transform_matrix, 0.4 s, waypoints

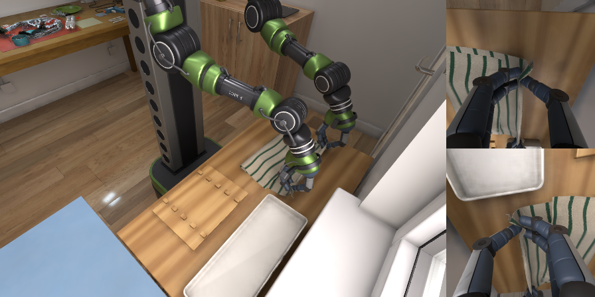R 603 -128 41, -2 0 -100, -100 1 2, 0, tips 0 -6 143, 12 6 145, -12 7 145. L 595 106 41, -2 0 -100, 100 -2 -2, 0, tips 0 6 143, 12 -7 145, -12 -7 145. Base. Camera 733 -570 626, -47 51 -72, 72 69 2
right matrix: -0.014 -1.000 -0.017 0.603 -1.000 0.014 -0.002 -0.128 0.002 0.017 -1.000 0.041; gripper: 0.000; thumb: 0.000 -0.006 0.143; index: 0.012 0.006 0.145; middle: -0.012 0.007 0.145
left matrix: 0.020 1.000 -0.021 0.595 1.000 -0.020 0.001 0.106 0.000 -0.021 -1.000 0.041; gripper: 0.000; thumb: 0.000 0.006 0.143; index: 0.012 -0.007 0.145; middle: -0.012 -0.007 0.145
base: 0.000 0.000 0.000

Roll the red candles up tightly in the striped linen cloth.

right matrix: -0.021 -1.000 0.004 0.552 -1.000 0.021 -0.001 -0.132 0.000 -0.004 -1.000 0.065; thumb: 0.000 -0.003 0.142; index: 0.012 0.004 0.144; middle: -0.012 0.004 0.144
left matrix: 0.020 1.000 -0.001 0.551 1.000 -0.020 0.000 0.109 0.000 -0.001 -1.000 0.056; thumb: 0.000 0.003 0.142; index: 0.012 -0.004 0.144; middle: -0.012 -0.004 0.144
